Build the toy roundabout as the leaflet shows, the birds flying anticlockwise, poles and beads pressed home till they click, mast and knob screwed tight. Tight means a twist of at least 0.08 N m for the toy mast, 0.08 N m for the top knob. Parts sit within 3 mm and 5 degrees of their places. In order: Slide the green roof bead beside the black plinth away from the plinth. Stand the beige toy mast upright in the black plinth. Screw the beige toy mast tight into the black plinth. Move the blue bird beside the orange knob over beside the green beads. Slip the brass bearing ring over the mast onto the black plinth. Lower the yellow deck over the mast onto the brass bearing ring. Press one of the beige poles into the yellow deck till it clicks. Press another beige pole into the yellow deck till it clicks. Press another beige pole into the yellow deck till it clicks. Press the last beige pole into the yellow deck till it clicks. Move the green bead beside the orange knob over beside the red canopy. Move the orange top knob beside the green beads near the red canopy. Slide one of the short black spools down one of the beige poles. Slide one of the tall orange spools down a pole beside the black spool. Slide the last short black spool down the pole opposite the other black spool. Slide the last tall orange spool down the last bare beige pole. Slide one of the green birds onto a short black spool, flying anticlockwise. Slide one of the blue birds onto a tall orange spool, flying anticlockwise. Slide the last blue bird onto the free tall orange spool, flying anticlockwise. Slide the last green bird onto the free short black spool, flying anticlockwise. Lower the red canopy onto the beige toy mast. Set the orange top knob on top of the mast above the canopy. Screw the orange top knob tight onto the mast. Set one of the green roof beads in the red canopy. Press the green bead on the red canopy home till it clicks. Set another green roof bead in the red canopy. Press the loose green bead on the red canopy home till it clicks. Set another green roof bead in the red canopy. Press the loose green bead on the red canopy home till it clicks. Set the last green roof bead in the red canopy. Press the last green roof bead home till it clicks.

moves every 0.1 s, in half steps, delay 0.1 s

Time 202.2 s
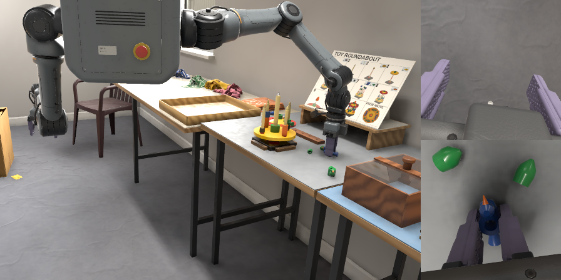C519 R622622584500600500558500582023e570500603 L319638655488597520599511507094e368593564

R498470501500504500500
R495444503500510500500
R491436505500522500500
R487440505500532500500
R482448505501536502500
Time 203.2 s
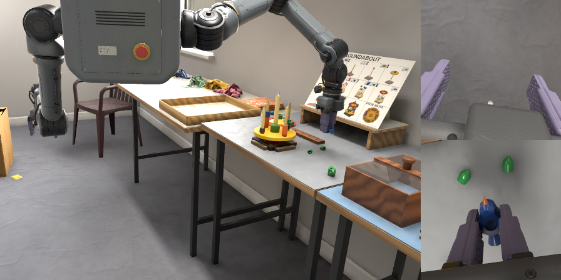C519 R615597586500600500590500543023e560479607 L319638655488597520599511507094e368593564

R483460507500536500500
R483460507500536500500
R483462507500536500500
R482462505500536500500
R480464506501538502500e477460492
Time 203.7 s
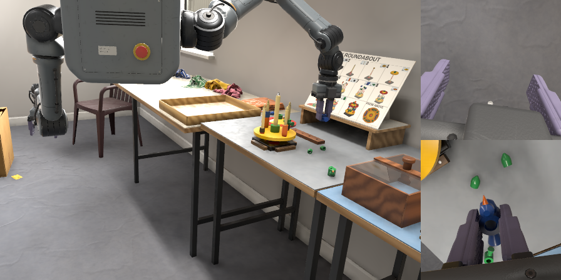C519 R611586588501600500600499509023e554469607 L319638655488597520599511507094e368593564

R480466506501538502500e478460489
R477468508500536500500e474464494
R475472509498536501500
R473476510498536501500
R473478510500536500500
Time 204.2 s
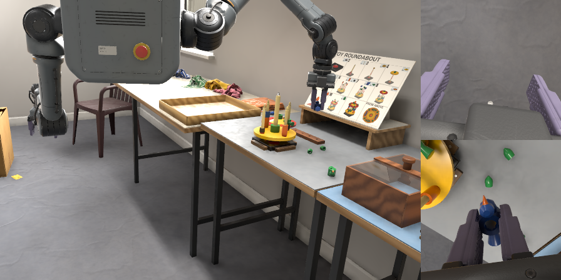C519 R604578590500600500597500474023e547459606 L319638655488597520599511507094e368593564

R472480511500536500500
R469484510500536500500
R465488512500536500500
R464490513500536500500
R462492514500536500500e472476495
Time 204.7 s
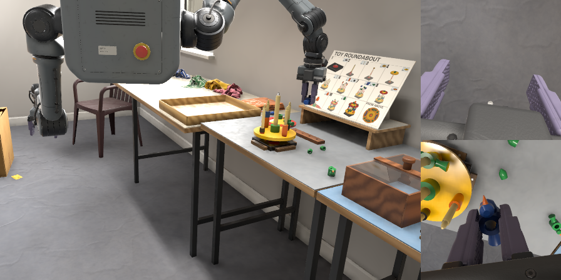C519 R595573593500600500582500442023e538453606 L319638655488597520599511507094e368593564

R461494512500538500500e473478492
R459498513501538502500e473482496
R460500515499536503500e474486498
R462500514498534501500e474486498
R465500512500530500500
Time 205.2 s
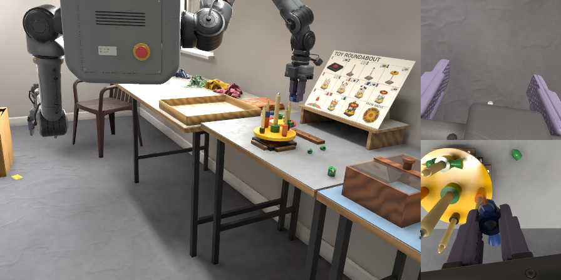C519 R586573596500600500559500420023e532449605 L319638655488597520599511507094e368593564

R472500508500524500500
R480500506500516500500
R491498505500508500500
hold
R500500500
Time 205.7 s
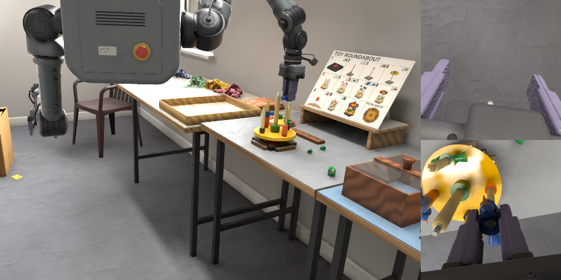C519 R580573598500600500545500411023e528446604 L319638655488597520599511507094e368593564

hold
R499504498
R497518499
R497532499
R499534498502500499500
R499532498
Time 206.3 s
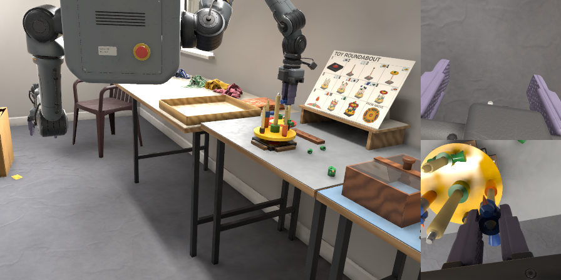C519 R580577598500600500546500411023e530449606 L319638655488597520599511507094e368593564

R500532500
R500536500
R500548500e533530512
R500562500e541538512
R502556499e536538512
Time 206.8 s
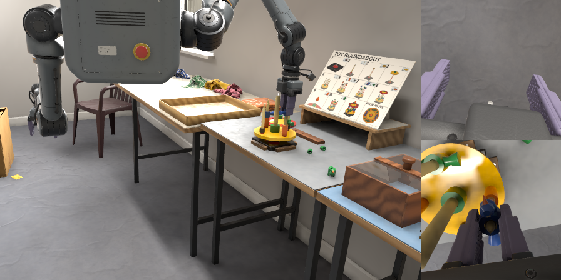C519 R580591598500600500546500411023e539457609 L319638655488597520599511507094e368593564

R499540498e524530510
R500520500e512514505
Re504504500
hold
R500500500
R500500500500500500515
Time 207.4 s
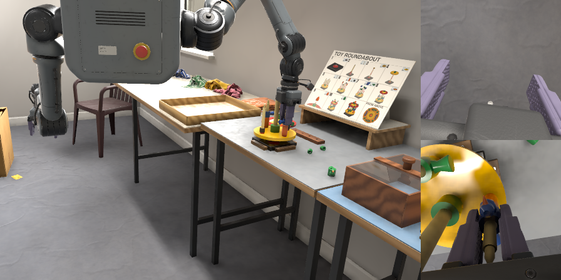C519 R580596598500600500546500411023e543461611 L319638655488597520599511507094e368593564

hold
hold
hold
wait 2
R500496500
R503472501
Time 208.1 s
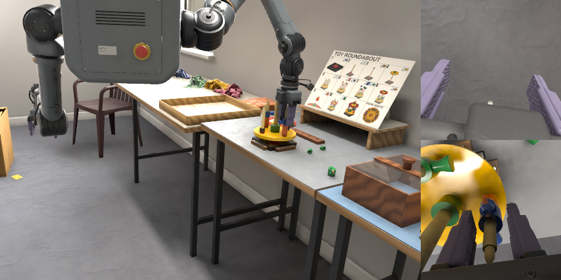C519 R580596598500600500546500411038e543461611 L319638655488597520599511507094e368593564

R503452501
R501464502
R499488503498500501500
hold
R500500500500500500462
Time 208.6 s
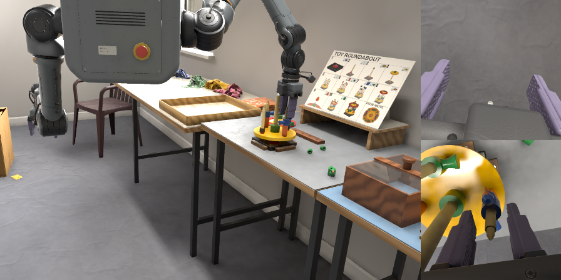C519 R580589598500600500545500411038e538456610 L319638655488597520599511507094e368593564

hold
hold
hold
hold
hold
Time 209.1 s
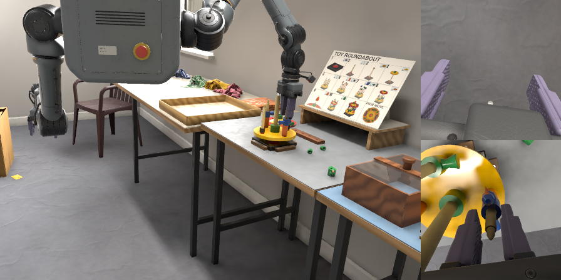C519 R580589598500600500545500411012e538456610 L319638655488597520599511507094e368593564

hold
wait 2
R500496500
R500494500
R502500499
R502508499
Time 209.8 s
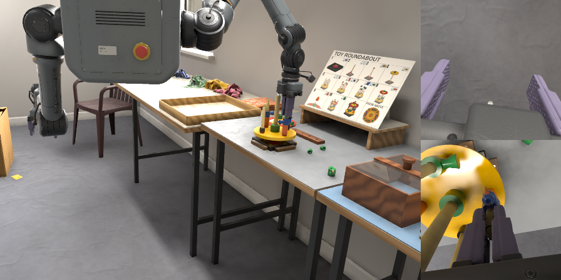C519 R580589598500600500545500411010e538456610 L319637655488597520599511507094e368593564

R502514499
R500518500
R497518499
hold
hold
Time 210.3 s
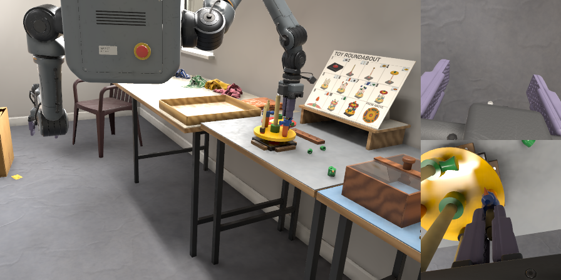C519 R581590598500600501545501411010e540457609 L320638655488597520599511507094e368593564

hold
R495508498
R495500498497500499518
hold
hold
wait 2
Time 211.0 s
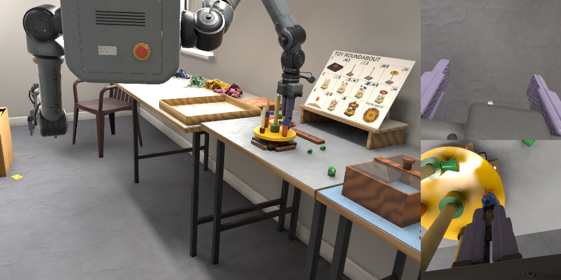C519 R580589598500600501545500411018e539457610 L319638655488597520599511507094e368593564

hold
R501494502
R501468502e482476487
R500438500e464456479
R500418500e448448475
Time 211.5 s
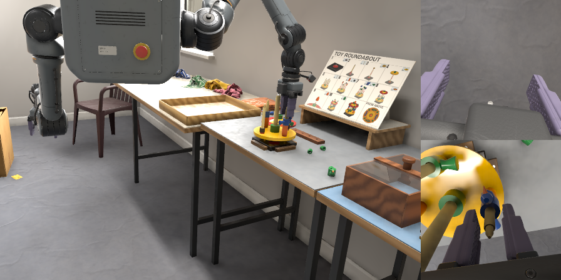C519 R580585598500600500545500411028e534452607 L319638655488597520599511507094e368593564

R501414497500498500500e446450472
R509430479500490500500
R520456457498482501503
R531502436498474501500
R537542426500470500506
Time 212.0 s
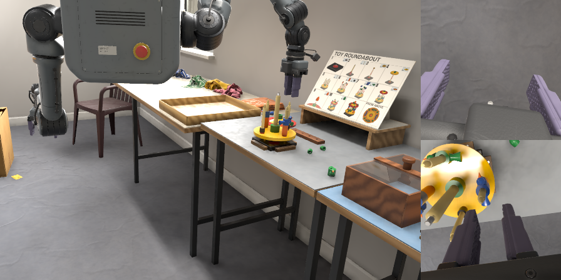C519 R582568593500600500552500414028e527444602 L319637655488597520599511507094e368593564

R539562420500468500500e590544490
R538564418500466500500e593548482
R539562420500466500500e589554480
R539562420500466500505e584560475
R539562420500468500500e581562468
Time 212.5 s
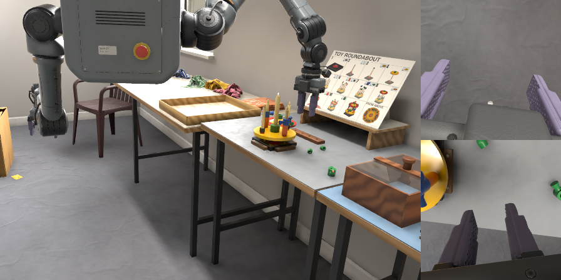C519 R594584570500600500577500437039e554459598 L319638655488597520599511507094e368593564

R539562420499468498500e576564464
R539562420499466498500
R537562421500466500505
R536558424500470500500
R532550433502472499500
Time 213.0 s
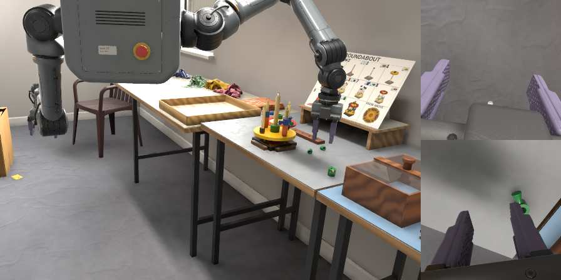C519 R605601548499600500593500464044e573478586 L319638655488597520599511507094e368593564

R525538450501478497500
R518528466499486498500
R509514484
R503504496500498500500
hold
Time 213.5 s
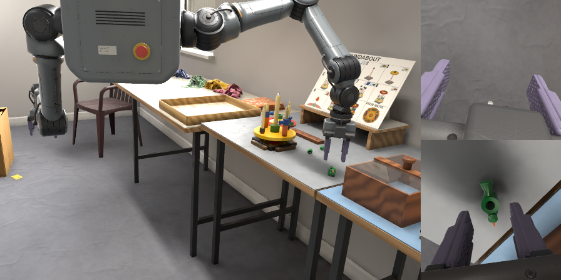C519 R610609538500600500597500478044e578486581 L319638655488597520599511507094e368593564

hold
hold
hold
R500524500
R500548500
R499550498
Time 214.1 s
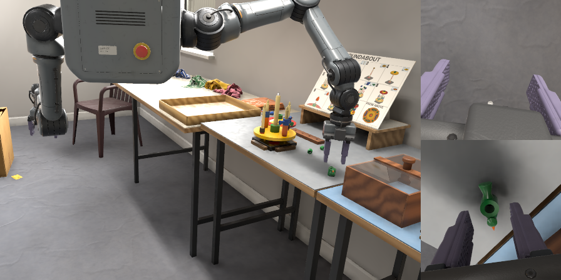C519 R610614538500600500598500478044e580489579 L319638655488597520599511507094e368593564

R499538498
R500520500
hold
R500500500
R500500500500502500460
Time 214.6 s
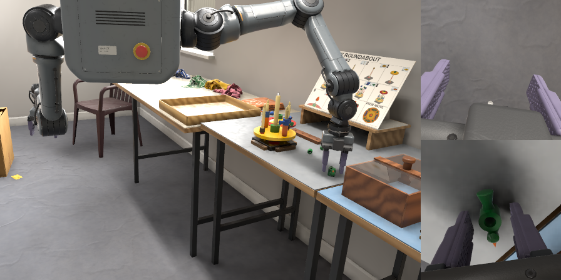C519 R610620538500600500598500478044e581492577 L319638655488597520599511507094e368593564

R500500500500502500460
R500500500500500500460
hold
R500500500500500500465
hold
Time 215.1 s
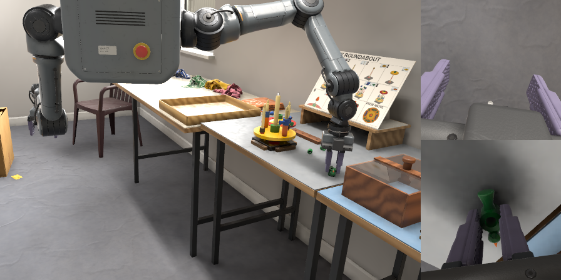C519 R610620538500600500597500477023e581492577 L319638655488597520599511507094e368593564

R500496500
R496472505500498500500
R490448512500496500500
R478440535500490500500
R462442552500484500500e461440550
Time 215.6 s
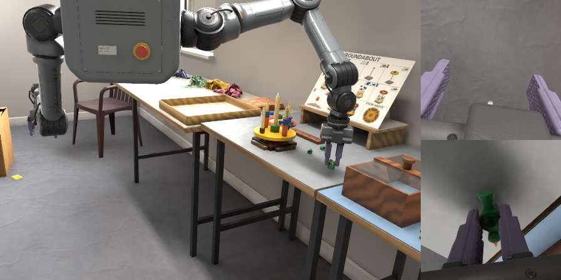C519 R607610541501600500598499481023e577485583 L319638654488597520599511507094e368593564

R450448568500480500500e453438552
R446454572501478502500
R444456573499478503500
R445456575498478501500
R443456576500478500500
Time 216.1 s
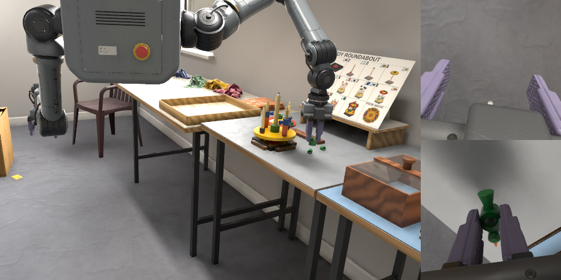C519 R594598559500600500600500499023e566472595 L319638655488597520599511507094e368593564

R443456576501478502500
R445456575501478502500
R445456575500478500500e412452536
R445456575500478500500
R445456575501478502500
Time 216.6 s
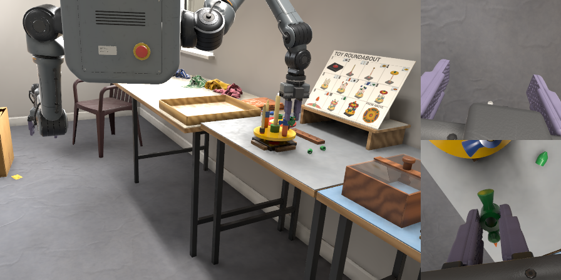C519 R577585581501600500597499523023e538457610 L319637655488597520599511507094e368593564

R444456573501478502500
R444456573500478500500
R448458569500480500500e403470502
R454464563501482502500e419474493
R466472547501486502500e440484494
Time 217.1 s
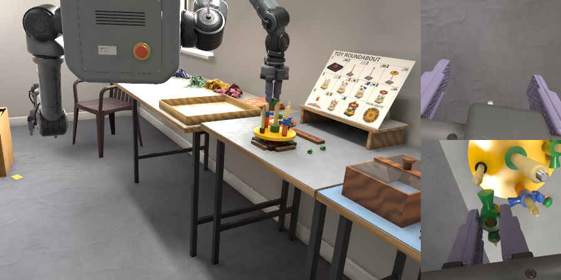C519 R563574599501600500592499540023e515450613 L319637655487597520599511507094e368593564

R479480532498490501500e459490495
R488490516e480494497
Re495498498
hold
hold
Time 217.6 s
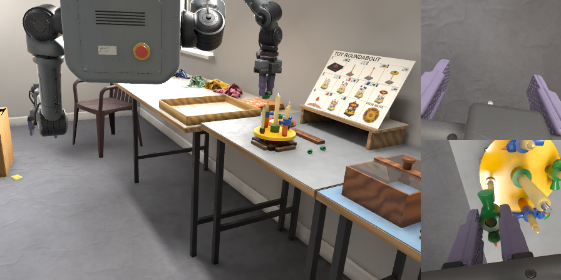C519 R559571605500600500589500545023e505447612 L319638655488597520599511507094e368593564

R501518502503498501500
R501536502503496501500
R500540500
R500538500
R500540500
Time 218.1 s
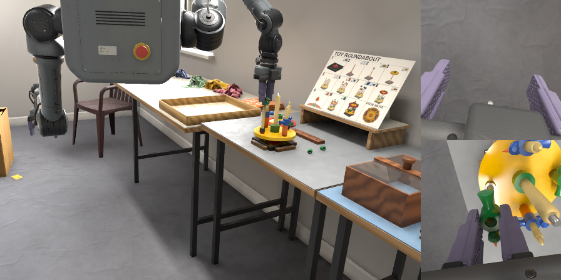C519 R559579605500600501588500547023e511452617 L319638655488597520599511507094e368593564

R500548500
R499568498e541546530
R499582498e549560533
R500572500e540556528
R500550500e526540518
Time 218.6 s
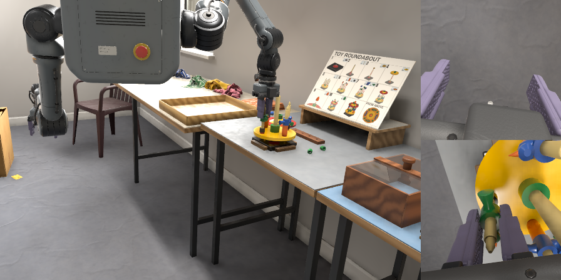C519 R559597605500600500588500547023e521465625 L319638655488597520599511507094e368593564

R500526500e512520510
Re504506503
hold
hold
hold
R500500500500500500515
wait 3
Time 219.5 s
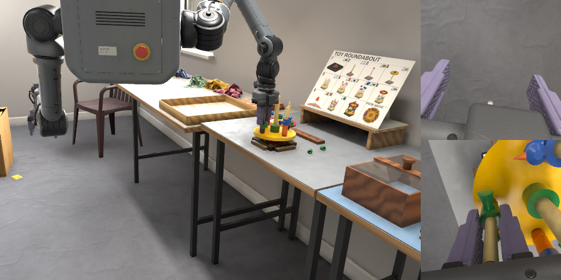C519 R559600605500600501588500547023e523468626 L319638655488597520599511507094e368593564

hold
hold
R500494500
R500474500
R502452499
